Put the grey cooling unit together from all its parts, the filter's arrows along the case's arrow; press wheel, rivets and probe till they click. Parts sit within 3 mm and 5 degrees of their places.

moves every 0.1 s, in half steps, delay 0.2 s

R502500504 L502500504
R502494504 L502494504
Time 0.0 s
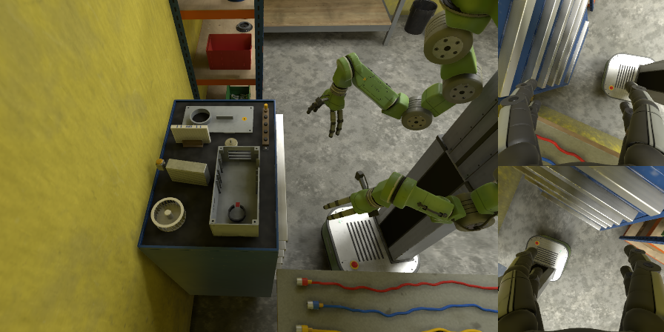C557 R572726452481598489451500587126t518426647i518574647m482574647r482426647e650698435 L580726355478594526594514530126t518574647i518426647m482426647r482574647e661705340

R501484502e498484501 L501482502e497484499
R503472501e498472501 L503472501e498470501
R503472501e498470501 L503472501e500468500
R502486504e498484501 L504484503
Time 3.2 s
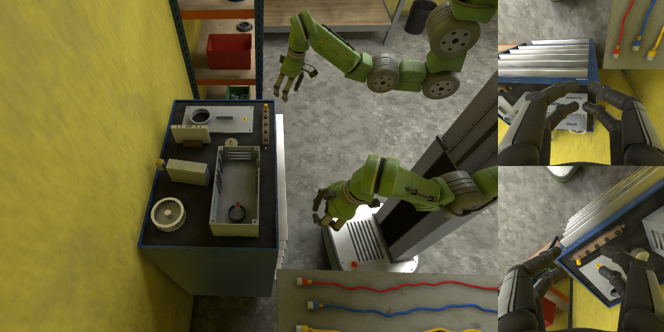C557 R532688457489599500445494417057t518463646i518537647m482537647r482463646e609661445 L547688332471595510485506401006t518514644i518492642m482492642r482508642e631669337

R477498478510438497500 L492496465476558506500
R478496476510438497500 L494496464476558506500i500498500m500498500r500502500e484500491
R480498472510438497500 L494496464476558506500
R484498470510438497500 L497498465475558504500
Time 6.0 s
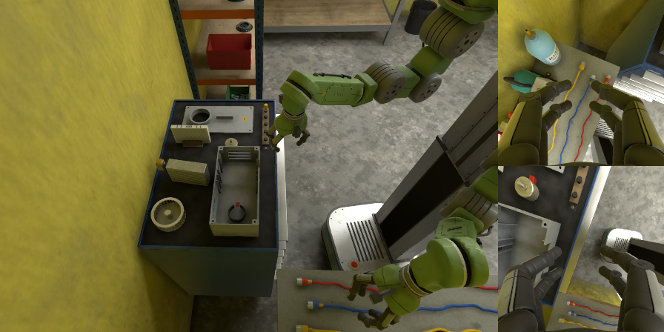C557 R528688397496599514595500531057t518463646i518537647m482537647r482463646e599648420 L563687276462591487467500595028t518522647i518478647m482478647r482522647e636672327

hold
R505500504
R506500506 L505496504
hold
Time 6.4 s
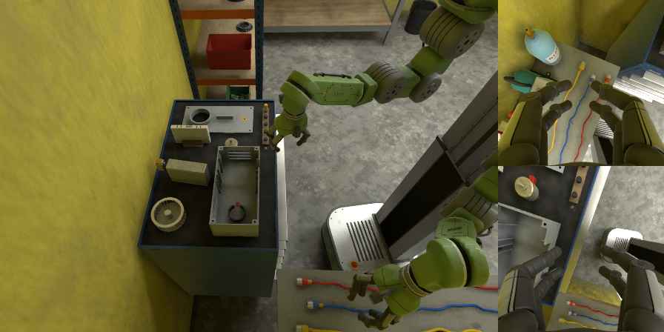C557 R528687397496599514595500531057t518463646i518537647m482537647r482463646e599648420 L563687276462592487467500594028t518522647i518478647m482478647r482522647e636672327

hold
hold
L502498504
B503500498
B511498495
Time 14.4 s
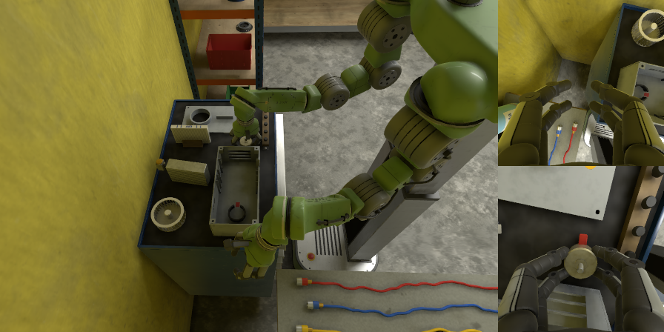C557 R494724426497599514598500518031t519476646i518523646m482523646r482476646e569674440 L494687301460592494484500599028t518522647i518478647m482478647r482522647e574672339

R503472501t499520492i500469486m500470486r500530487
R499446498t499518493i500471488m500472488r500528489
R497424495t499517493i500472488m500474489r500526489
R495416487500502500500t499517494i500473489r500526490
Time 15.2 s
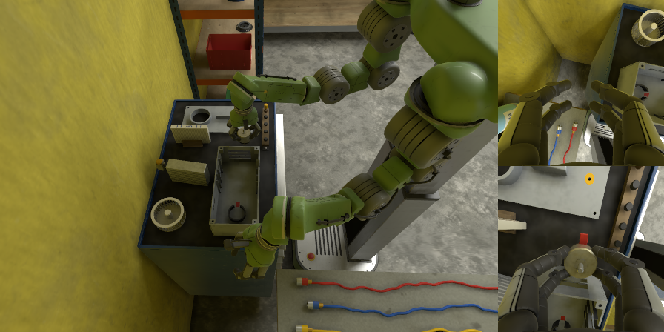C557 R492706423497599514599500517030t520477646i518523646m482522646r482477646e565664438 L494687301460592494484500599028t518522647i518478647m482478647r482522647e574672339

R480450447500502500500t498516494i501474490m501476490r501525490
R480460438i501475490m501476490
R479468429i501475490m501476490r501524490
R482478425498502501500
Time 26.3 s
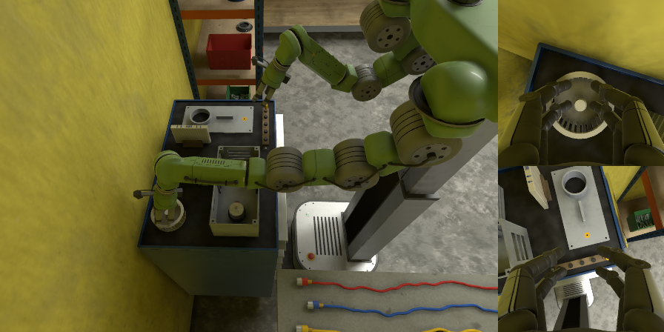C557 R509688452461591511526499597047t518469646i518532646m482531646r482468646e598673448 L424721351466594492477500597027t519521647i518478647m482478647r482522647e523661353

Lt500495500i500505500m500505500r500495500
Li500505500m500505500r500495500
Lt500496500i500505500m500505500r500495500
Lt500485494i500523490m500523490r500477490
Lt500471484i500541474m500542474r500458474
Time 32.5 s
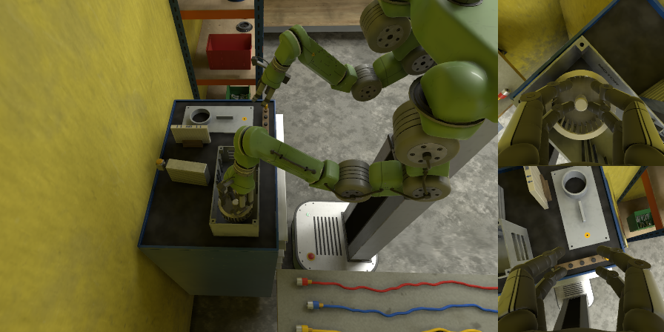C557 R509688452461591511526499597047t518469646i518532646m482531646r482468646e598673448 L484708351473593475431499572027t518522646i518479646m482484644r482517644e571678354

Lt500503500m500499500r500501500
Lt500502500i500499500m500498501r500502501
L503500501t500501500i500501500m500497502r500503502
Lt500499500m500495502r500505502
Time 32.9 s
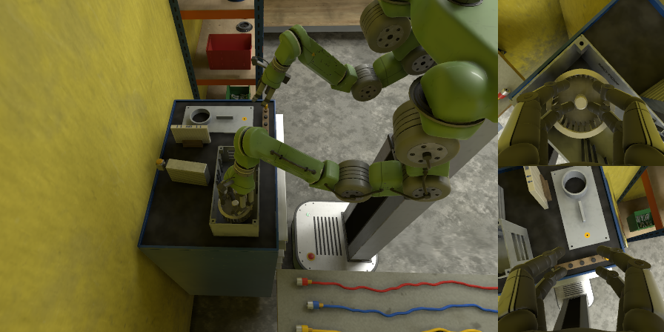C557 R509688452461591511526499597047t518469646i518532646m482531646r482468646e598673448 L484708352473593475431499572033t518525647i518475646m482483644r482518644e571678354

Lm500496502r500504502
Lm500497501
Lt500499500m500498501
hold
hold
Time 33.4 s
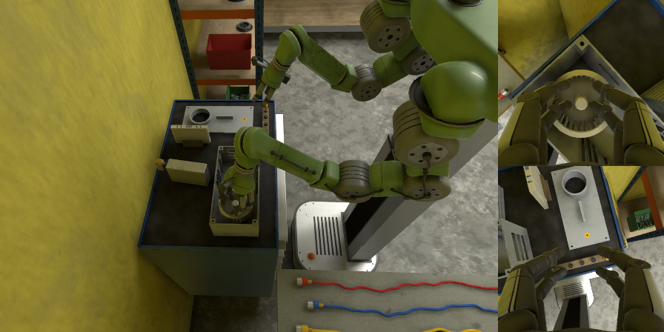C557 R509688452461591511526499597047t518469646i518532646m482531646r482468646e598673448 L484708351473593475431499572031t518524647i518476646m482477646r482523647e571679354

L499480503t500496500i500503500m500504500r500496500
L496462502t500495500i500505500m500505500r500495500
L499466503t500495500m500505500r500495500
L501484502t500495500i500505500m500505500r500495500
Lt500495500i500505500m500505500r500495500
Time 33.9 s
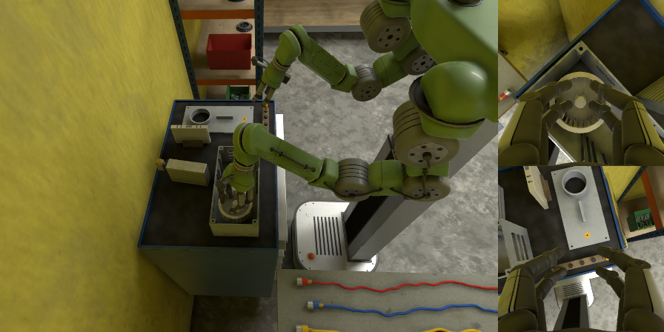C557 R509688452461591511526499597047t518469646i518532646m482531646r482468646e598673448 L483704351473593475431499572024t518520647i518479646m482480647r482520647e570677354

Lt500495500i500505500m500505500r500495500
L502502504t500495500i500505500m500505500r500495500
Lt500495500i500505500m500505500r500495500
L502504504t500495500i500505500m500505500r500495500
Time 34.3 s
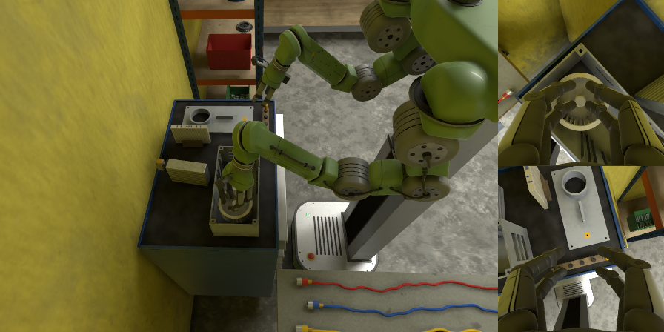C557 R509688452461591511526499597047t518469646i518532646m482531646r482468646e598673448 L483703351473593475431499572012t518513647i518485646m482486647r482514647e569676354

L504506503t500495500i500505500m500505500r500495500
L503506501t500495500i500505500m500505500r500494500
L503508501t500496500i500505500m500505500r500495500
L501520502t500499499i500501499m500502499r500498499
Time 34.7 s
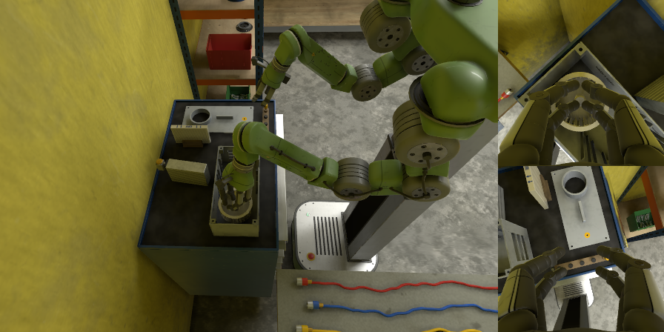C557 R509688452461591511526499597047t518469646i518532646m482531646r482468646e598673448 L483704351473593475431499572000t518507647i518491647m482491647r482508647e570676354

L502532504t500488494i500517492m500518491r500482491
L504546503t500492496i500510495m500511495r500489495
L504558503t500488495i500516493m500517493r500484493
L503558501t500496499i500506498m500506499r500495499
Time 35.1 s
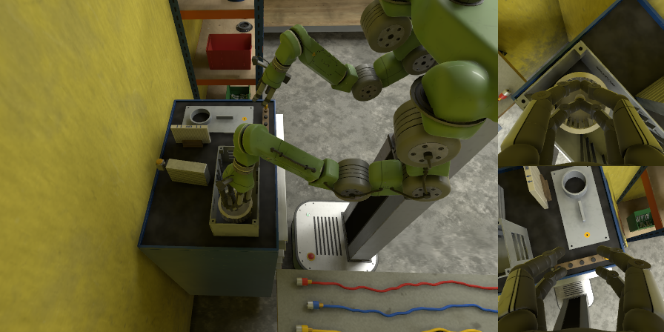C557 R509688452461591511526499597047t518469646i518532646m482531646r482468646e598673448 L483705351472593475431498572000t518504646i518493646m482494645r482505645e570677354

L503558501t500498499i500504499m500505500r500496500
Li500504498
Lm500504500r500496500
L504552503t500498498r500497500
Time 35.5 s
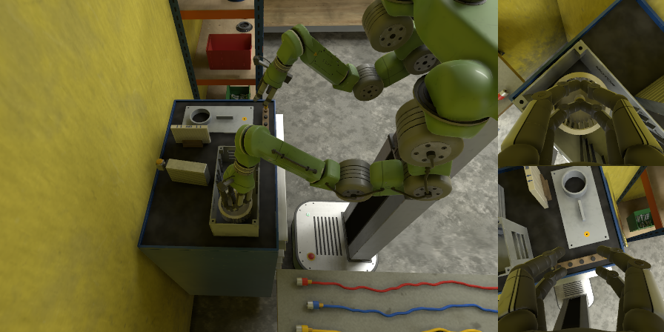C557 R510687452460591511526500597047t518469646i518532646m482531646r482468646e598673448 L483706351471593476431497572000t518505647i518492647m482494644r482505644e570678354

L504528503t500506500i500496500m500496502r500506502
L504502503t500520501i500482501m500481504r500521504
L504480503t500529501i500472501m500470503r500531503
L500464504i500476500m500469502r500531502
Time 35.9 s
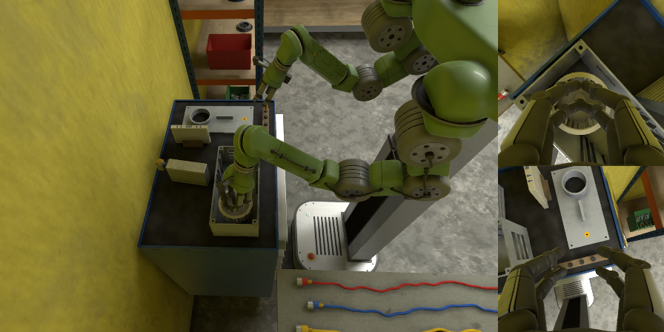C557 R509688451461591511526499597047t518469646i518532646m482531646r482468646e598673448 L483706351472593476431498572002t518509646i518491646m482494644r482506644e570678354

L493458513497506499500t500512499m500482500r500517500
L484464525499512494500m500494499r500506499
L471476534500522488500r500501500
L460484543501530486500m500501500r500499500
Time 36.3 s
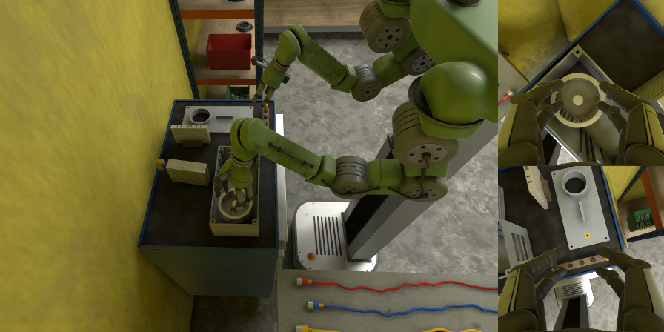C557 R509688452461591511526499597047t518469646i518532646m482531646r482468646e598673448 L482700353474593476433500574054t518535647i518465647m482463647r482537647e568674355

L453492548502534483500
L454494550504534482500i500501500
L455496552504536482500m500501500r500499500
L455496552505536484500r500499500
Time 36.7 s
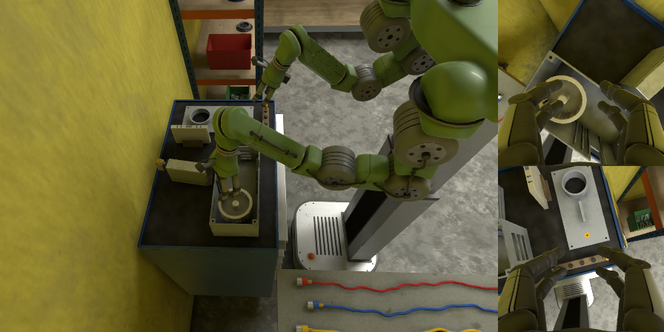C557 R509688452461591511526499597047t518469646i518532646m482531646r482468646e598673448 L474697361480596481450507586055t518535646i518464647m482464646r482536647e557667358

L454498550506536485500
L454500550507536487500
L454502550508536489500
L453502551509538488500
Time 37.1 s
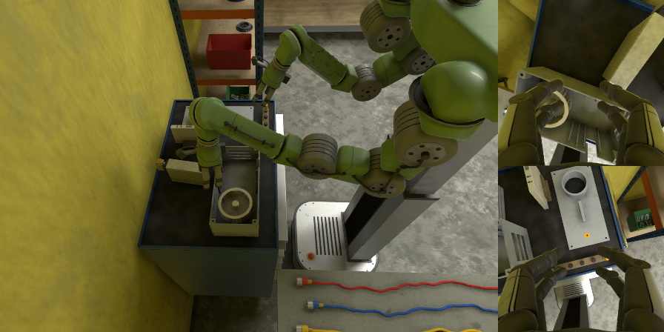C557 R509688452461591511526499597047t518469646i518532646m482531646r482468646e598673448 L464696372489599488474509596055t518536646i518465647m482464646r482536647e544659362

L454504550509538488500
L454506550509536488500
L459512545509532491500
L465516540509526495500
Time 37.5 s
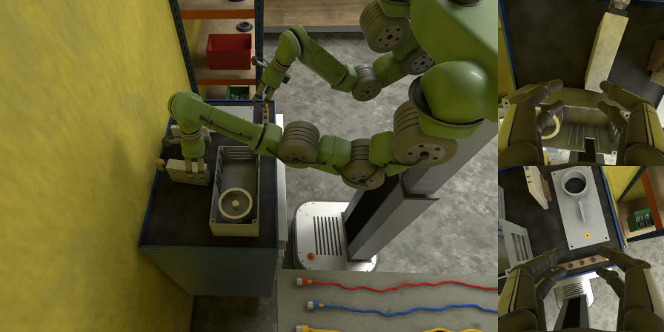C557 R509688452461591511526499597047t518469646i518532646m482531646r482468646e598673448 L455697382496600495501505600055t518536646i518465647m482464646r482535647e532651366

L478522526506514499500
L491522512503506501500
L498516505
hold
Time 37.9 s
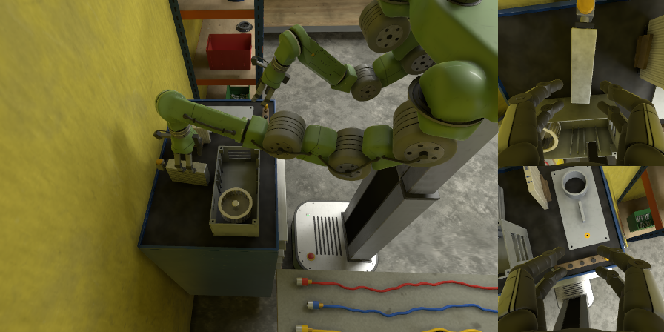C557 R509688452461591511526499597047t518469646i518532646m482531646r482468646e598673448 L448700389501600500516500599055t518536646i518465647m482464646r482535647e522645369

hold
hold
hold
hold
L503502501
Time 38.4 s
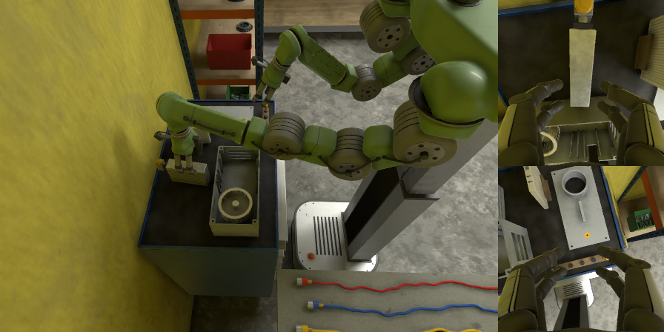C557 R509688452461591511526499597047t518469646i518532646m482531646r482468646e598673448 L448702389500600500517500599055t518536646i518465647m482464646r482535647e522646369

hold
hold
hold
L501510502
L501524502498500501500
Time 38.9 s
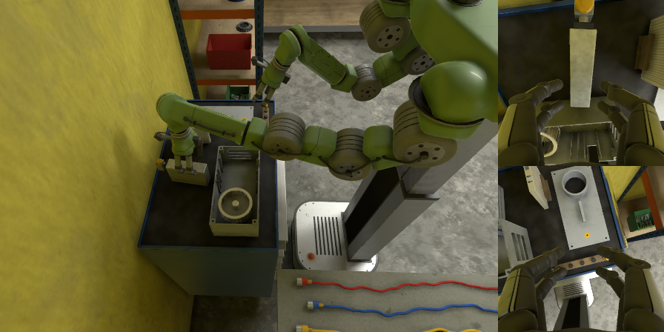C557 R509688452461591511526499597047t518469646i518532646m482531646r482468646e598673448 L448702389500600500517500599055t518536646i518465647m482464646r482535647e522646369

L502540504
L502546504
L504538503
L503524501
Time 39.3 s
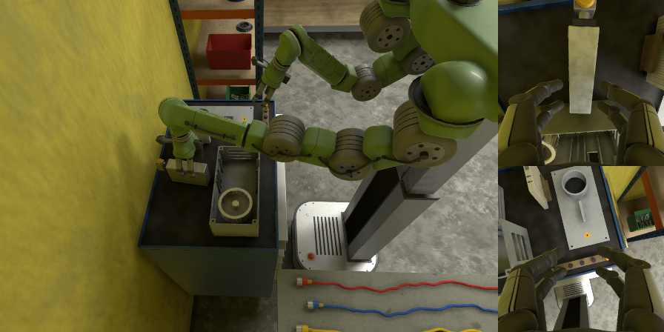C557 R509688452461591511526499597047t518469646i518532646m482531646r482468646e598673448 L448708389500600500517500599055t518536646i518465647m482464646r482535647e522649369

L501512502
hold
hold
hold
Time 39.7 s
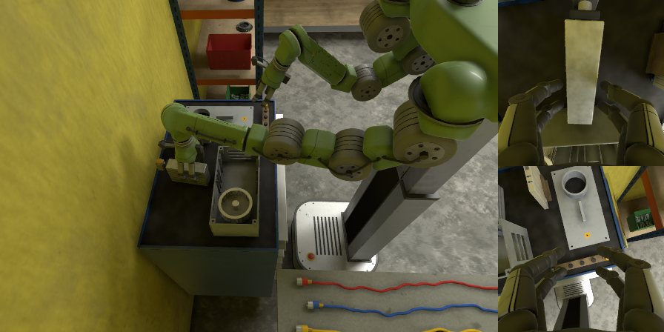C557 R509688452461591511526499597047t518469646i518532646m482531646r482468646e598673448 L448712389500600500517500599055t518536646i518465647m482464646r482535647e522652369

L504500503t500495500i500506500m500505500r500494500
Lt500489500i500511500m500511500r500489500
Lt500495499i500508499m500508499r500492499
Lt500480494i500529490m500529491r500471490
Lt500497500i500501500m500502500r500497500
Lt500490497i500516495m500515496r500483495
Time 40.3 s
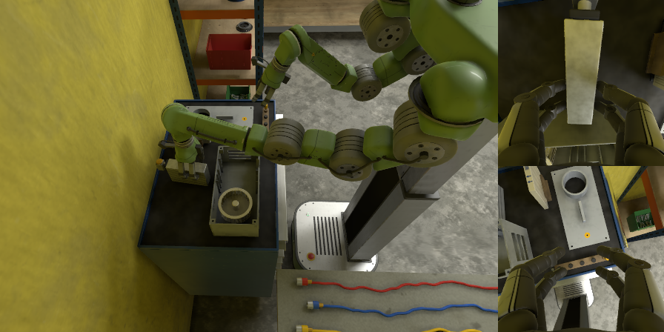C557 R509688452461591511526499597047t518469646i518532646m482531646r482468646e598673448 L448712389500600500517500599039t518528646i518473647m482472646r482527647e523652369

Lt500473489i500539481m500538482r500461481
Lt500460477i500555461m500555462r500445461
L502492504500498500500t500462479i500553464m500553465r500448464
L502478504500494500500t500464481i500551467m500550468r500450468
L503466505501482502500t500467483i500548470m500548471r500453471
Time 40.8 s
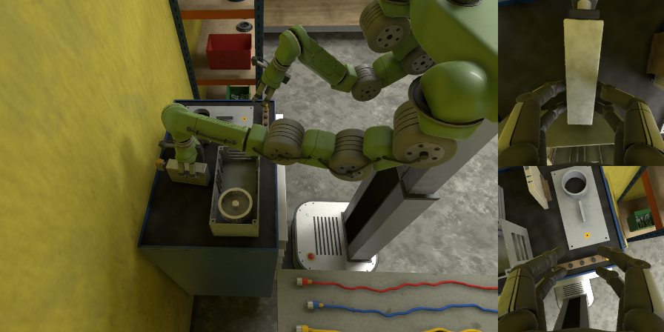C557 R509688452461591511526499597047t518469646i518532646m482531646r482468646e598673448 L448713389500600500517500599033t518524645i518475646m482475645r482524645e523652369

L504458511499466503500t500468484i500547472m500546473r500454473
L505456518499452503500t500469485i500546473m500545474r500455474
L504454520501442502500i500546474
L503460519501438502500t500469486m500545475r500456475
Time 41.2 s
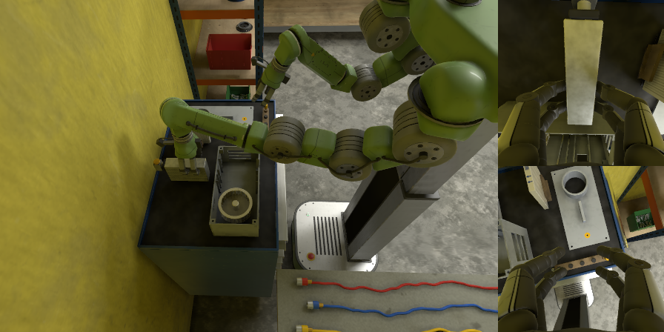C557 R509688452461591511526499597047t518469646i518532646m482531646r482468646e598673448 L449707390500600500500500600033t518524645i518475646m482475646r482524645e523650370

L503462519499438503500i500545474
L503462519499438503500
L505462518501438502500
L504464516501438502500t500470486i500544475m500544476r500457476
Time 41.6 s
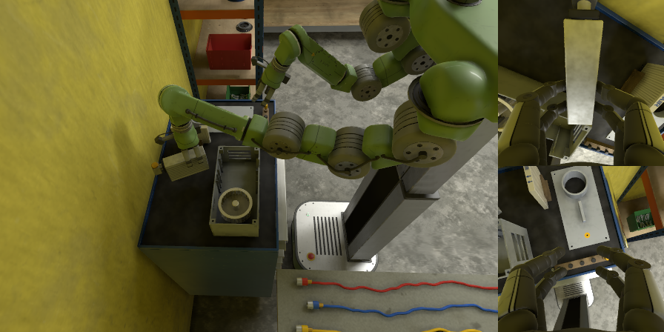C557 R509688452461591511526499597047t518469646i518532646m482531646r482468646e598673448 L449699394499600500457500590033t518524645i518475646m482475646r482524645e523648372

L506468515501440502500
L506470515501440502500
L509474513501438502500
L508476511501438502500
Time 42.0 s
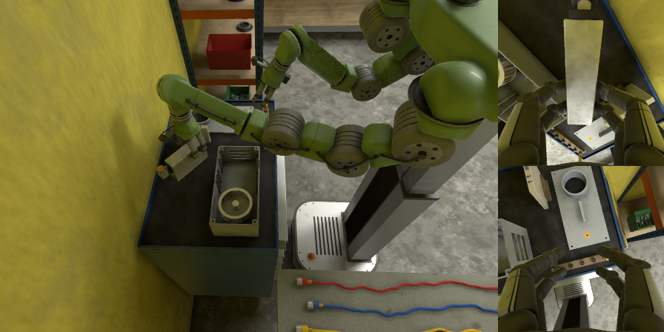C557 R509688452461591511526499597047t518469646i518532646m482531646r482468646e598673448 L449692397498600500423498563033t518524645i518475646m482475646r482524645e522646373

L512478509501438502500
L513480507501438502500
L515482506501438502500
L515484503501440502500
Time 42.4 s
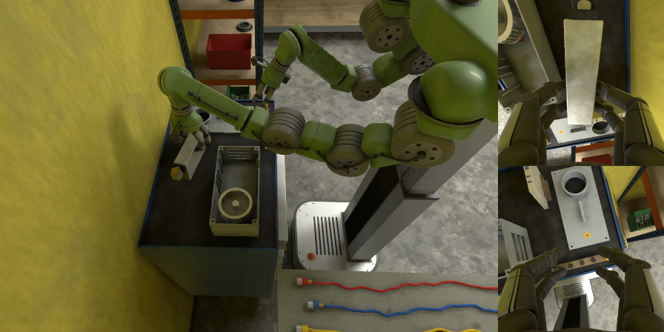C557 R509688452461591511526499597047t518469646i518532646m482531646r482468646e598673448 L451687398497600501403497523033t518524645i518475646m482475646r482524645e523647374

Re497502499 L519484501501440502500e513500495
L522486499501438502500
L527488499501438502500
L529490498503438501500
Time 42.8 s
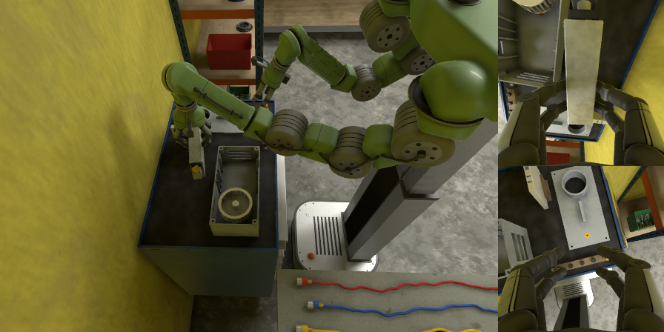C557 R509688452461591511526499597047t518469646i518532646m482531646r482468646e598673448 L454685398495600501402496480033t518524645i518475646m482475646r482524645e525648374

L529488495503440501500
L532490492502440499500
L535492490502438499500
L540490490503438501500
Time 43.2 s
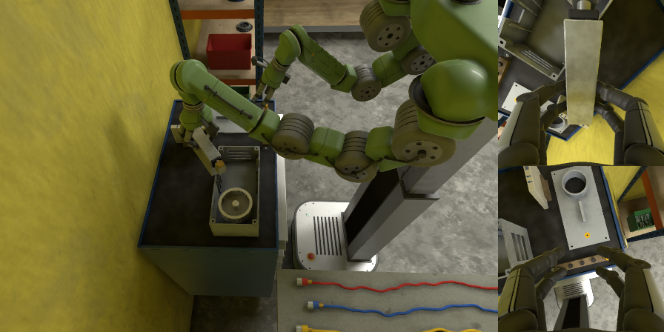C557 R509688452461591511526499597047t518469646i518532646m482531646r482468646e598673448 L459683397494600501421496439033t518524645i518475646m482475646r482524645e529651373

L543490488503440501500
L548492487504440500500
L551494486504438498500
L556498485502442499500
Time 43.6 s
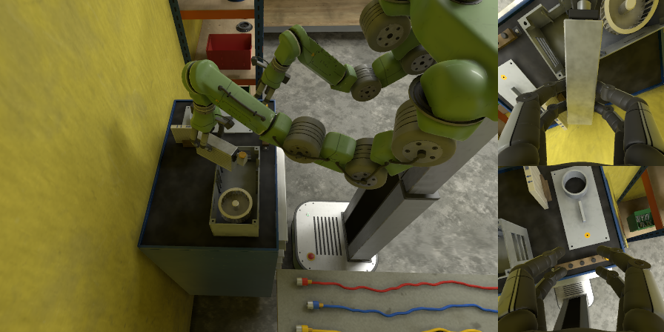C557 R509688452461591511526499597047t518469646i518532646m482531646r482468646e598673448 L467681394493600501454497411033t518524645i518475646m482475646r482524645e536652371

L559500486502448499500
L553506492502462499500
L538512495501480497500
L521514500
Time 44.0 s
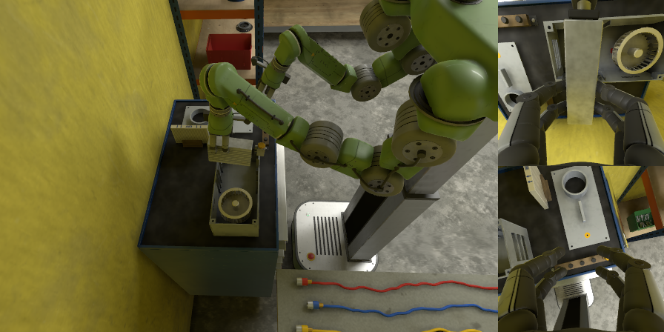C557 R509688452461591511526499597047t518469646i518532646m482531646r482468646e598673448 L478681391491600501493500400033t518524645i518475646m482475646r482524645e547652367

L508506502
Le509486495
Le509484495
Re500502500 L504498503e504492495
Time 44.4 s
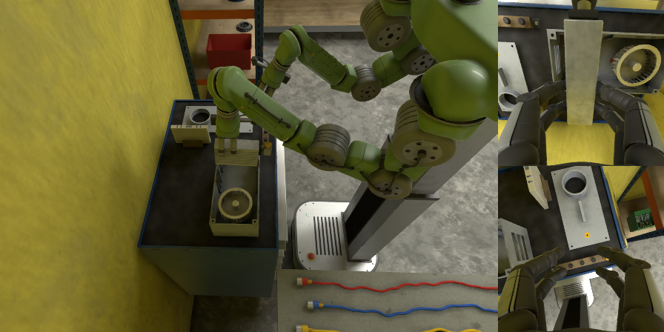C557 R509688452461591511526499597047t518469646i518532646m482531646r482468646e598673448 L482683390492600501498500400033t518524645i518475646m482475646r482524645e551654366

Le503498496
hold
hold
hold
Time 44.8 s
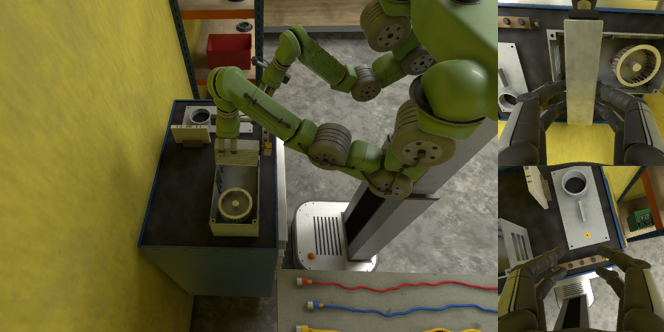C557 R509688452461591511526499597047t518469646i518532646m482531646r482468646e598674448 L482683390492600500497500400033t518524645i518475646m482475646r482524645e552653365

L502510504
L504520503
L508520502
L508512502
L505510502501500497500
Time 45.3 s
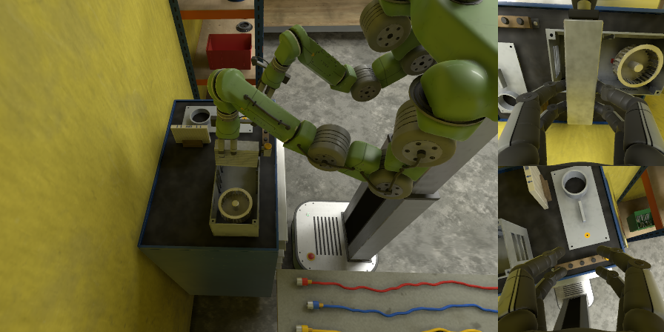C557 R509688452461591511526499597047t518469646i518532646m482531646r482468646e597674448 L482686390493600500498500400033t518524645i518475646m482475646r482524645e552655365

L501514502501500493500
L493522504500500488500e484496500
L490532503500500487500
L492534502
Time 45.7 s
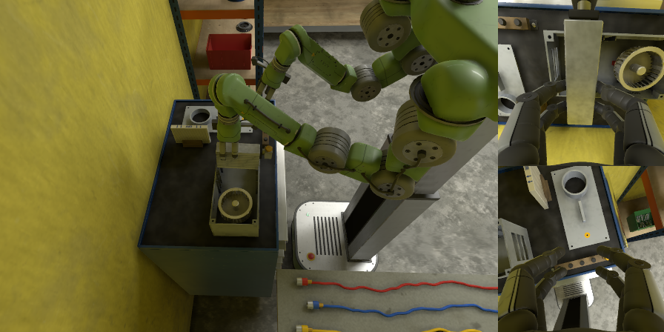C557 R509688452461591511526499597047t518469646i518532646m482531646r482468646e597674448 L482689390494600501497501400033t518524645i518475646m482475646r482524645e552657365

L498534501500500496500
L504546503i500545475m500544475
L504562503
L504566503
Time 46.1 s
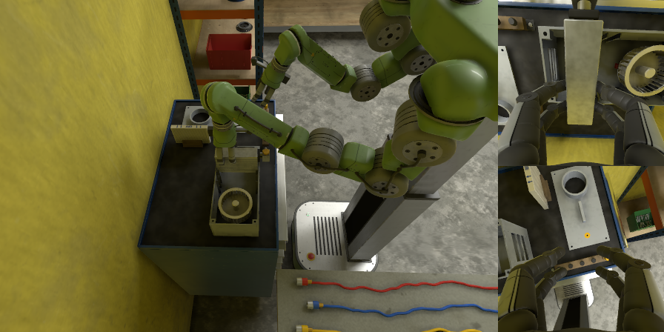C557 R509688452461591511526499597047t518469646i518532646m482531646r482468646e598674448 L480696390501600501497501400033t518524645i518475646m482475646r482524645e548659366

L501556502
L504538503
L504522503
L504508503
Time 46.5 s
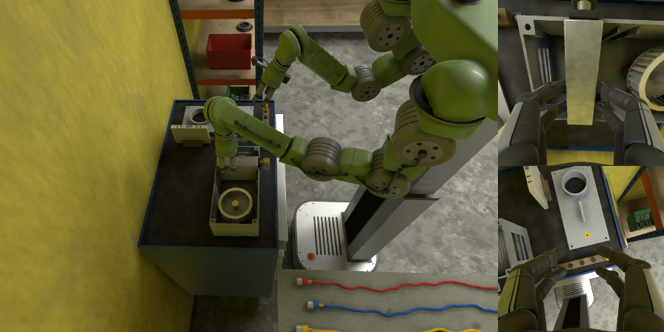C557 R509688452461591511526499597047t518469646i518532646m482531646r482468646e598673448 L481709390501600501497501400033t518524645i518475646m482475646r482524645e549668365

hold
Le511466494
Le511466494
L501500502
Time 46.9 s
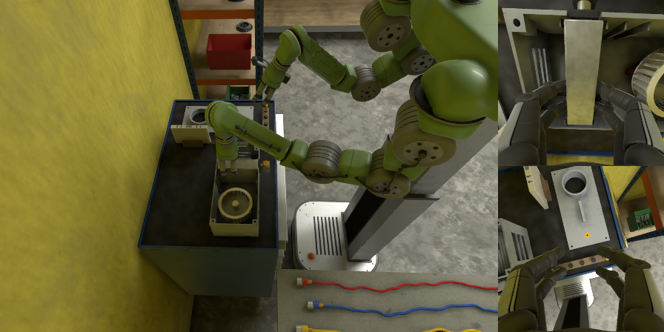C557 R509688452461591511526499597047t518469646i518532646m482531646r482468646e598673448 L481712390501600501497501400033t518524645i518475646m482475645r482524645e550670365

hold
Rt500502500i500497500m500498500r500502500 L502502504t500477491i500536483m500536483r500465484
Rt500504500i500495500m500496500r500504500 Lt500492498i500513497m500513497r500487497
Rm500496500 L504502503500500500500t500501500i500500501m500500501r500500501
Rt500504500i500495500m500496500r500504500 Lt500501500i500499500m500499500r500501500
Rt500504500i500495500m500496500r500504500 Lt500501500i500499500m500499500r500501500
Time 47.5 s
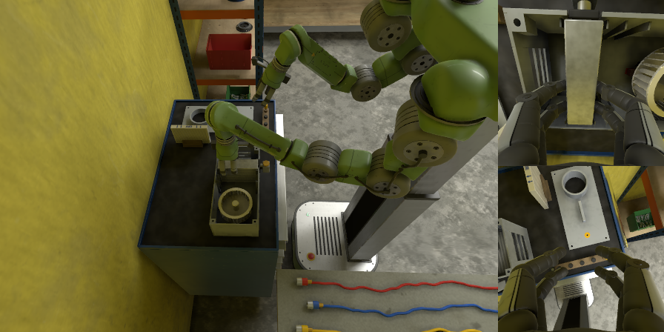C557 R509688452461591511526499597041t518471646i518529646m482529646r482471646e597673448 L481712390501600501497501400035t518525646i518475646m482474646r482525646e550670365

Rm500496500r500504500 L501504502t500501499i500498499m500498499r500501499
Rt500499500i500499500m500499500r500500501 Lt500503500i500497500m500497500r500502500
Rt500506499i500489497m500490498r500510498
Rt500501500i500499500m500499500r500501500 Lt500501500i500497500m500498500r500503500
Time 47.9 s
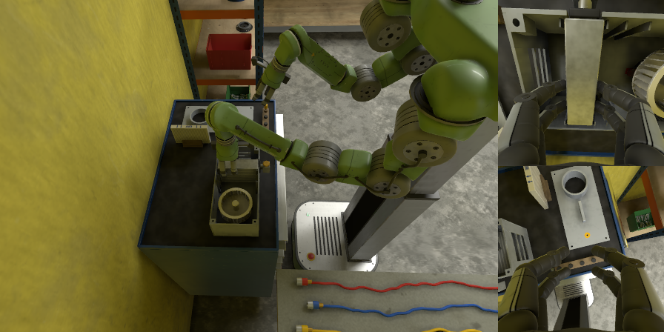C557 R509688452461591511526499597032t518476646i518524646m482525646r482475646e597674448 L481712390501600501497501400040t518528645i518472646m482472646r482527646e550671365

Rt500506499i500491498m500491498r500510498 Lt500501500m500498500r500503500
Rt500499501i500505501m500503501r500498501 L503496501t500501501i500498500
Ri500504501 L501486502t500502501r500502500
L501472502
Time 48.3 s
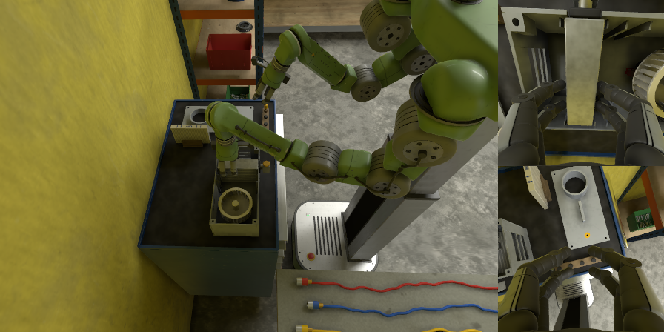C557 R509688452461591511526499597022t518479645i518517645m482519645r482481645e597674448 L481712390501600501497501400045t518530645i518469646m482469646r482530646e550671365

L502456499499508503500
R501500502 L502450492499516503500
R490500499 L502454483498532505500
R477498495501498497500e458508498 L503466476497548506500e516468484
